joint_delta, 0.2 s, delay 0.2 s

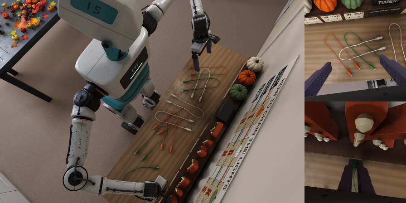R joints 95 62 -119 88 86 -54 32, 526 -409 39, 23 -1 -97, -5 -100 0, 12. L joints 139 79 -127 136 91 -82 55, 366 310 219, 26 0 -97, 0 -100 0, 128. Torso joints 382. Base. Camera 482 -269 1123, -24 23 -94, 84 53 -9

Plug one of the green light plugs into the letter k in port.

R494519496530442545541488 L498495499496501503500500 B500500500
